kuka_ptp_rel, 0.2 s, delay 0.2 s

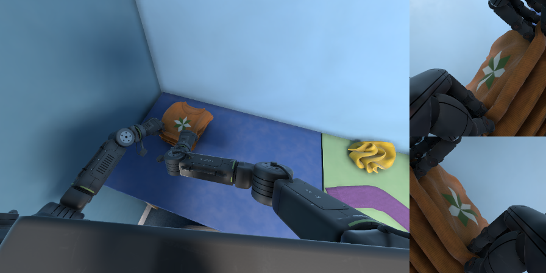R joints 40 -5 -89 69 -21 -80 90, 501 108 864, 40 -13 -91, 92 0 40, 2, tips 10 29 104, 19 43 106, 2 43 107, -10 39 102, -23 40 92. L joints 6 32 -16 87 70 -32 -54, 542 234 864, 40 -13 -91, -69 61 -39, 0, tips 16 -31 105, 18 -45 106, 4 -42 106, -11 -38 102, -23 -40 92. Torso joints 841. Base. Head 4 57. Camera 123 7 1497, 54 4 -84, 8 -100 0

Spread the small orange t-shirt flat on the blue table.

R: PTP_REL {A1 -0.06, A2 0.09, A3 0.03, A4 0.14, A5 -0.03, A6 -0.05, A7 -0.05}
R: GRIP(0.0)
L: PTP_REL {A1 0.12, A2 -0.01, A3 -0.04, A4 -0.16, A5 0.11, A6 -0.04, A7 -0.09}
L: GRIP(0.0)
